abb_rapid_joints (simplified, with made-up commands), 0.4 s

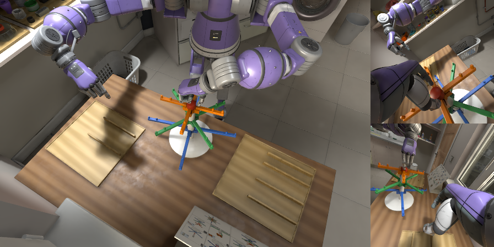R joints 94 74 -60 75 122 -81 -42, 479 -384 316, -11 24 -97, 68 73 10, 29, tips 15 16 125, 15 77 125, 6 43 74, -10 40 66. L joints 108 20 -78 83 110 -73 -42, 469 -64 299, 0 1 -100, 23 97 1, 24, tips 15 -19 124, 15 -74 125, 6 -43 74, -10 -40 66. Torso joints 478. Base. Camera 930 -16 918, -51 -8 -86, -14 99 -1
T_ROB_R: MoveAbsJ [94.2,73.9,-60.5,75.4,121.8,-81.2,-42.1], v10, fine, tool0;
T_ROB_R: g_MoveTo 28.6;
T_ROB_R: Set_thumb [14.9,16.5,124.7];
T_ROB_R: Set_index [15.2,76.7,125.3];
T_ROB_R: Set_middle [6.3,43.5,74.2];
T_ROB_R: Set_ring [-9.8,40.4,66.3];
T_ROB_L: MoveAbsJ [107.5,19.6,-77.5,82.9,110.0,-73.4,-41.9], v10, fine, tool0;
T_ROB_L: g_MoveTo 24.0;
T_ROB_L: Set_thumb [15.1,-19.5,124.4];
T_ROB_L: Set_index [15.1,-74.0,125.5];
T_ROB_L: Set_middle [6.2,-43.0,74.1];
T_ROB_L: Set_ring [-10.1,-40.4,66.1];
Set_torso [478.1];
Set_base [0.0,0.0,0.0];

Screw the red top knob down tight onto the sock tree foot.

T_ROB_R: g_MoveTo 28.7;
T_ROB_R: Set_thumb [15.1,16.3,124.7];
T_ROB_R: Set_index [14.9,77.5,125.5];
T_ROB_R: Set_middle [6.2,44.3,74.3];
T_ROB_R: Set_ring [-9.8,40.4,66.7];
T_ROB_L: MoveAbsJ [114.7,26.8,-87.0,104.9,80.7,-59.6,24.3], v300, fine, tool0;
T_ROB_L: g_MoveTo 24.3;
T_ROB_L: Set_thumb [15.2,-19.0,124.0];
T_ROB_L: Set_index [15.0,-73.7,125.5];
T_ROB_L: Set_middle [6.2,-43.2,74.4];
T_ROB_L: Set_ring [-10.2,-40.4,65.5];
